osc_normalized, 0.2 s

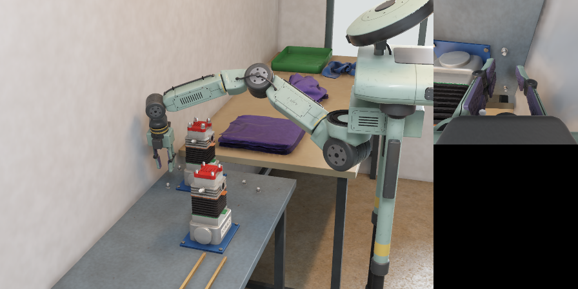R 865 -118 97, 0 -21 -98, 100 0 0, 36. Base. Camera 188 1638 992, 24 -88 -40, -97 -25 -3

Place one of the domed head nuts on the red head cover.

[0.001, 0.000, -0.068, 0.000, 0.000, 0.000, 0.39, 0.000, 0.000, 0.000]
